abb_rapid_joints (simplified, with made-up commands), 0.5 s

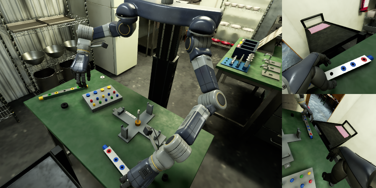R joints 71 72 -75 120 67 -77 23, 441 -224 1057, 0 0 -100, 94 35 0, 44, tips 15 17 124, 24 76 126, 7 76 125, -10 40 66, -21 39 60. L joints 33 59 -63 49 79 -55 -12, 657 179 900, -12 -36 -93, -95 31 0, 56, tips 15 -11 125, 24 -82 125, 6 -82 125, -10 -40 66, -22 -39 59. Torso joints 630. Base. Camera 881 301 1527, -69 -33 -64, -48 88 6
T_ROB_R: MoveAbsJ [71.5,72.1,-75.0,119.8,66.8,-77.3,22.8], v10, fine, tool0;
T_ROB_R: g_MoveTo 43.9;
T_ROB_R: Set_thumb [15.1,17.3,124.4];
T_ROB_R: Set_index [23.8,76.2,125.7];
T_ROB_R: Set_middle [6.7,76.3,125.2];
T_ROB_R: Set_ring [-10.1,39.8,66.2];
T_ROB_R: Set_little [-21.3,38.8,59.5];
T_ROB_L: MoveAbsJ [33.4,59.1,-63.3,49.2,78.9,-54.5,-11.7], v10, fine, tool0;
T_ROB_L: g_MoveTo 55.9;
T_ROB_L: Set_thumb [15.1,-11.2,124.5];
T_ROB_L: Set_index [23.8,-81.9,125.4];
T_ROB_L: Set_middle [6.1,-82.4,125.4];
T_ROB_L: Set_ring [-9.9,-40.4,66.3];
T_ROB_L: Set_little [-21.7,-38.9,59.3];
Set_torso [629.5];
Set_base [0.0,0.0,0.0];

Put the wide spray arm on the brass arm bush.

T_ROB_R: g_MoveTo 43.8;
T_ROB_R: Set_thumb [15.7,16.6,124.4];
T_ROB_R: Set_middle [6.6,76.3,125.1];
T_ROB_R: Set_ring [-10.2,39.9,66.4];
T_ROB_R: Set_little [-21.0,38.8,59.5];
T_ROB_L: MoveAbsJ [31.9,56.8,-62.2,45.2,79.5,-52.2,-16.2], v80, fine, tool0;
T_ROB_L: g_MoveTo 37.9;
T_ROB_L: Set_thumb [15.2,-19.9,124.5];
T_ROB_L: Set_index [23.8,-71.7,125.4];
T_ROB_L: Set_middle [6.0,-72.2,125.4];
T_ROB_L: Set_ring [-9.9,-40.5,66.6];
T_ROB_L: Set_little [-21.5,-38.9,59.2];
Set_base [-0.1,0.0,0.0];
